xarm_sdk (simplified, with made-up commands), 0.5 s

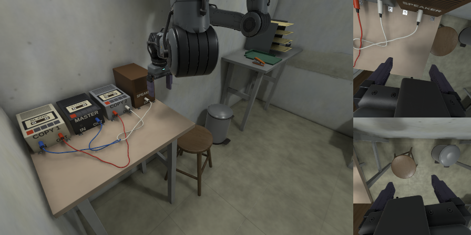R 302 -319 219, 0 0 -100, 0 -100 0, 94. L 217 100 149, 1 0 -100, -20 -98 0, 94. Base. Camera -238 646 533, 44 -66 -61, -82 -57 3
right.set_servo_cartesian([301.8, -318.7, 218.6, -180.0, 0.0, 0.0])
right.set_gripper_position(850)
left.set_servo_cartesian([217.5, 99.8, 148.7, 180.0, -0.8, -11.6])
left.set_gripper_position(850)
base.move(0.0, 0.0, 0.0)

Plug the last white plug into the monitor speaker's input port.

right.set_servo_cartesian([301.6, -318.5, 218.6, -180.0, 0.0, 0.0])
left.set_servo_cartesian([216.0, 99.4, 148.4, 180.1, -0.3, -11.6])
